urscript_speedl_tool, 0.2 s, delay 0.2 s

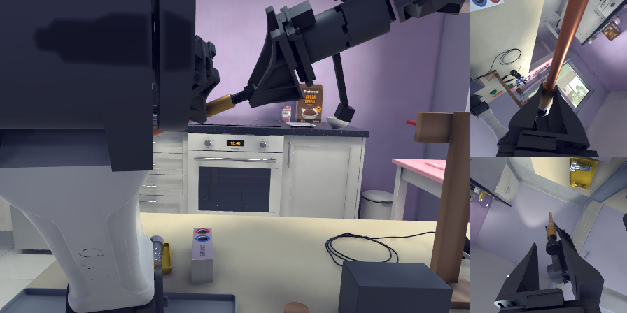R 32 -6 506, -89 39 24, 3 58 -81, 46. L -57 29 519, 65 41 64, -16 -75 64, 21. Camera 288, 1 19 98, 100 -3 0

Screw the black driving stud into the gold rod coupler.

speedl(in_tool([0.009, 0.023, 0.010, -0.10, 0.01, -2.03]), a=5) # right
rq_move(99) # right
speedl(in_tool([0.000, 0.000, 0.000, 0.00, 0.00, 0.00]), a=5) # left
rq_move(217) # left
